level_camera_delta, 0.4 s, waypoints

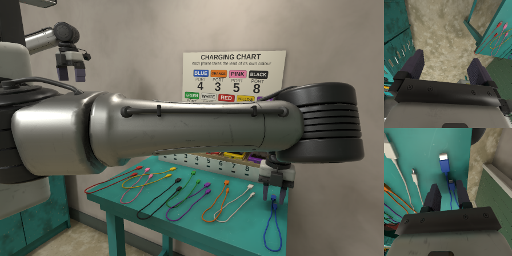R 259 350 567, 0 100 0, 92 0 -38, 35. L -500 25 892, 0 100 0, 90 0 -43, 94. Base. Camera 383, 1 24 97, 100 -3 0

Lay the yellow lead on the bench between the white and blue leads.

R362479576501519500524 L500500500 B500500500
